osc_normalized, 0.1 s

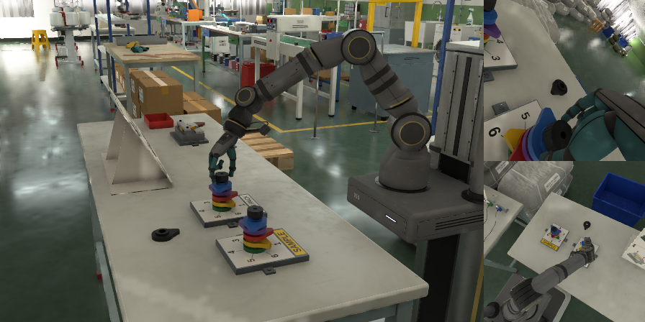R 544 -138 112, -2 -1 -100, 95 31 -2, 29, tips 13 10 104, 13 68 105, 6 37 62. Base. Camera 942 1053 585, -34 -88 -32, -93 36 0

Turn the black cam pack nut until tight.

[0.001, -0.001, 0.003, 0.002, -0.004, 0.325, 0.27, 0.000, 0.000, 0.000, 0.000, 0.000, 0.000, 0.000, 0.000, 0.000, 0.000, 0.000, 0.000]
